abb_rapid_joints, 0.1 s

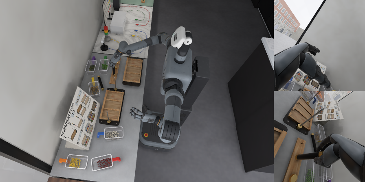R joints 16 59 -31 109 65 -47 -41, 573 -249 164, 32 -13 -94, 37 93 0, 18, tips 17 29 123, 25 62 124, 6 64 124, -13 40 63. L joints -43 115 -46 136 -98 -98 -139, 261 263 360, 72 -68 -12, -65 -62 -44, 96, tips 17 13 122, 29 -106 123, 6 -107 125, -18 -107 121. Torso joints 791. Base. Camera 234 845 1462, 5 -54 -84, -99 -16 5
T_ROB_R: MoveAbsJ [15.9,59.2,-31.0,108.7,64.9,-46.8,-41.4], vmax, fine, tool0;
T_ROB_R: g_MoveTo 17.6;
T_ROB_R: Set_thumb [17.0,28.7,123.3];
T_ROB_R: Set_index [24.9,61.7,124.1];
T_ROB_R: Set_middle [5.6,63.9,124.5];
T_ROB_R: Set_ring [-13.2,40.4,63.0];
T_ROB_L: MoveAbsJ [-43.0,114.7,-45.5,136.1,-98.4,-97.7,-139.2], vmax, fine, tool0;
T_ROB_L: g_MoveTo 96.0;
T_ROB_L: Set_thumb [16.9,12.7,121.9];
T_ROB_L: Set_index [29.1,-106.0,123.5];
T_ROB_L: Set_middle [5.6,-106.9,124.6];
T_ROB_L: Set_ring [-18.0,-107.0,121.0];
Set_torso [790.6];
Set_base [0.0,0.0,0.0];

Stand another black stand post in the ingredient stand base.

T_ROB_R: MoveAbsJ [15.9,59.2,-31.0,108.8,64.8,-46.8,-41.3], vmax, fine, tool0;
T_ROB_R: g_MoveTo 2.3;
T_ROB_R: Set_thumb [18.0,41.8,119.3];
T_ROB_R: Set_index [24.4,55.9,122.5];
T_ROB_R: Set_middle [5.6,57.9,121.9];
T_ROB_R: Set_ring [-13.2,40.4,59.5];
T_ROB_L: Set_thumb [16.8,12.6,122.0];
